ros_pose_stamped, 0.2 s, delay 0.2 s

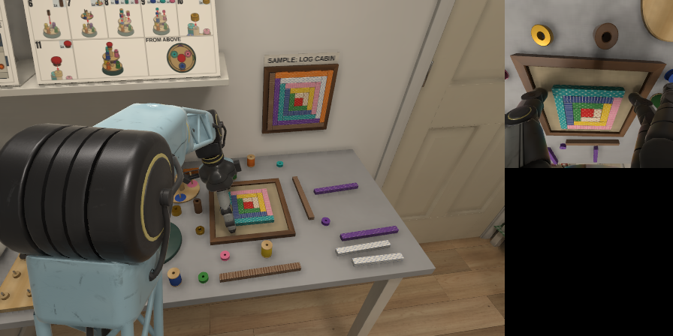R 677 56 37, 9 -17 -98, 92 38 2, 149, tips 0 -88 176, 30 124 157, 0 85 178, -30 125 157. Camera 92 -165 679, 75 19 -63, 25 -97 1
pose: {position: {x: 0.6774, y: 0.0557, z: 0.0366}, orientation: {x: 0.555, y: 0.827, z: -0.046, w: 0.084}}
gripper: {position: 0.1492}
thumb: {thumb_x: 0.0000, thumb_y: -0.0877, thumb_z: 0.1758}
index: {index_x: 0.0303, index_y: 0.1243, index_z: 0.1572}
middle: {middle_x: 0.0000, middle_y: 0.0848, middle_z: 0.1777}
ring: {ring_x: -0.0303, ring_y: 0.1245, ring_z: 0.1571}

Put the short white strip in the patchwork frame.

pose: {position: {x: 0.6661, y: -0.0144, z: 0.0862}, orientation: {x: 0.657, y: 0.751, z: -0.037, w: 0.051}}
gripper: {position: 0.1490}
thumb: {thumb_x: 0.0000, thumb_y: -0.0871, thumb_z: 0.1760}
index: {index_x: 0.0303, index_y: 0.1252, index_z: 0.1563}
middle: {middle_x: 0.0000, middle_y: 0.0847, middle_z: 0.1778}
ring: {ring_x: -0.0303, ring_y: 0.1239, ring_z: 0.1574}
